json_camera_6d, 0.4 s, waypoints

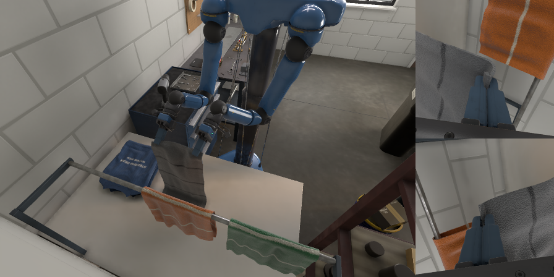R -225 16 923, -35 92 -19, 19 26 95, 4. L -50 64 874, -44 89 -15, -21 -27 -94, 5. Base. Camera 1902, -2 -68 -74
{"right": {"position": [-0.225, 0.016, 0.923], "rotation": [-0.919, -0.291, 0.265, 0.190, 0.262, 0.946], "gripper": 0.004}, "left": {"position": [-0.050, 0.064, 0.874], "rotation": [0.874, 0.377, -0.306, -0.212, -0.269, -0.939], "gripper": 0.005}, "base": [0.000, 0.000, 0.000]}

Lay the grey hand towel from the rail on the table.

{"right": {"position": [-0.182, 0.008, 1.078], "rotation": [-0.926, -0.278, 0.255, 0.285, -0.071, 0.956], "gripper": 0.000}, "left": {"position": [-0.007, 0.057, 1.029], "rotation": [0.908, 0.326, -0.265, -0.301, 0.063, -0.952], "gripper": 0.004}, "base": [0.000, 0.000, 0.000]}
